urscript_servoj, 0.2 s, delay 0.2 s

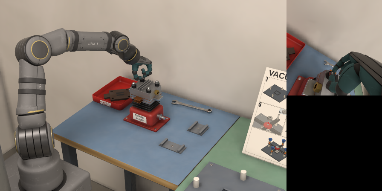R joints -46 29 -60 94 25 35 1, 575 -30 978, 0 0 -100, 94 -35 0, 2, tips 14 27 90, 16 48 92, 6 37 57. Torso joints 490. Camera -676 -940 1847, 69 50 -52, 57 -82 -4
servoj([-0.8034, 0.5052, -1.0512, 1.6459, 0.4422, 0.6167, 0.0250])
rq_move(247)
set_thumb([0.014, 0.027, 0.090])
set_index([0.016, 0.048, 0.092])
set_middle([0.006, 0.037, 0.057])
set_torso([0.490])

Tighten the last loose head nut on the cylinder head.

servoj([-0.9042, 0.6169, -1.1787, 1.6132, 0.4064, 0.6841, 0.2940])
rq_move(255)
set_thumb([0.017, 0.048, 0.077])
set_index([0.020, 0.028, 0.076])
set_middle([0.006, 0.037, 0.054])
